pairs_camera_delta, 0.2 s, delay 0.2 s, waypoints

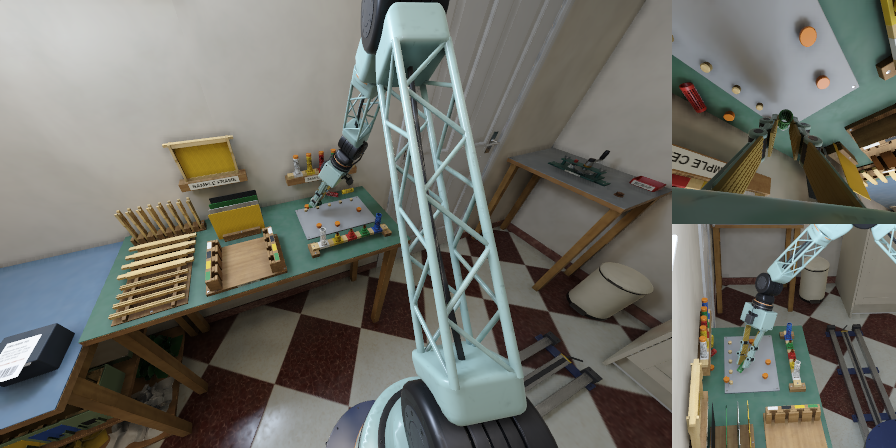R -96 -110 1073, -47 55 69, -45 52 -73, 23. Camera 710, 0 -75 -66

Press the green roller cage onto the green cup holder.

position x=+52 y=+15 z=-37 rotation rx=-8.0 ry=+4.7 rz=-15.6 grip=-10
